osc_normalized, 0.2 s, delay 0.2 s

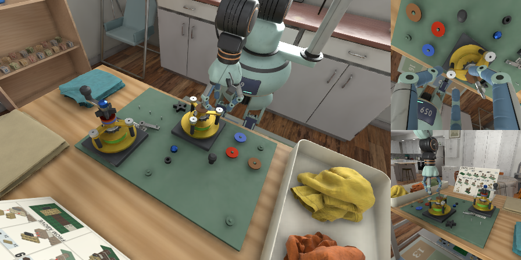R 361 -3 161, 0 0 -100, 4 -100 0, 57, tips 0 -37 146, 31 18 146, -32 18 147. Base. Camera 821 136 553, -60 -27 -75, -49 87 8

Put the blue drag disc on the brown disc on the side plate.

[-0.054, 0.215, -0.140, -0.006, 0.001, -0.032, 0.20, 0.000, 0.000, 0.000, 0.000, 0.000, 0.000, 0.000, 0.000, 0.000, 0.000, 0.000, 0.000]
